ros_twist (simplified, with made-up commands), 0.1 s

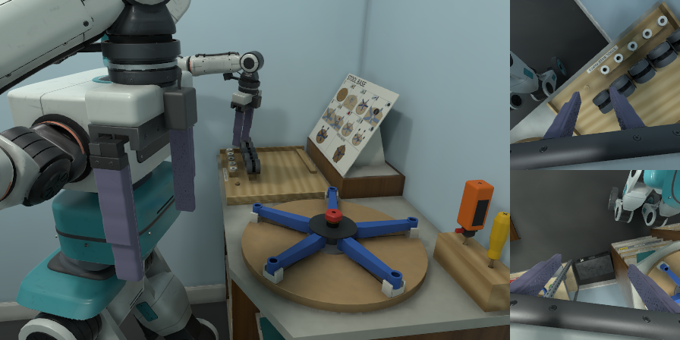R 300 -330 1122, 0 0 -100, 0 100 0, 128. L 170 517 944, -16 2 -99, 21 98 -1, 56. Base. Camera 481 -667 1350, -20 90 -39, 98 22 0

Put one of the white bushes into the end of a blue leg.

right_twist: {linear: {x: 0.000, y: 0.000, z: 0.000}, angular: {x: 0.00, y: 0.00, z: 0.00}}
right_gripper: {position: 0.128}
left_twist: {linear: {x: -0.098, y: 0.098, z: -0.203}, angular: {x: 0.03, y: 0.02, z: 0.46}}
left_gripper: {position: 0.056}
cmd_vel: {linear: {x: 0.000, y: 0.000}, angular: {z: 0.00}}
